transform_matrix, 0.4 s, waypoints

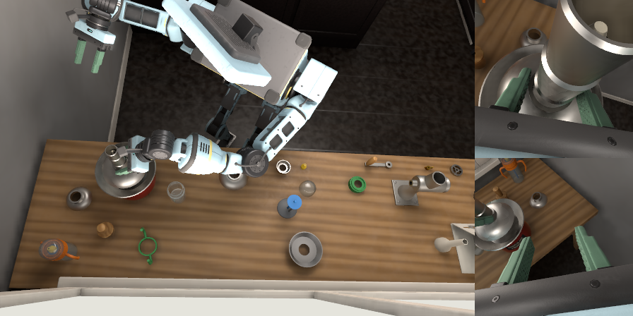R 457 -397 1159, 75 2 -67, 3 -100 0, 55. L 640 -170 1007, 43 -61 -67, -81 -59 2, 58. Base. Camera 788 275 2013, -35 -11 -93, -51 85 9
right matrix: 0.665 0.031 0.746 0.457 0.021 -1.000 0.023 -0.397 0.746 0.001 -0.666 1.159; gripper: 0.055
left matrix: 0.406 -0.807 0.430 0.640 -0.529 -0.591 -0.609 -0.170 0.745 0.020 -0.667 1.007; gripper: 0.058
base: 0.000 0.000 0.000

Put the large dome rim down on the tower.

right matrix: 0.665 0.031 0.746 0.458 0.021 -1.000 0.023 -0.397 0.746 0.001 -0.666 1.160
left gripper: 0.075
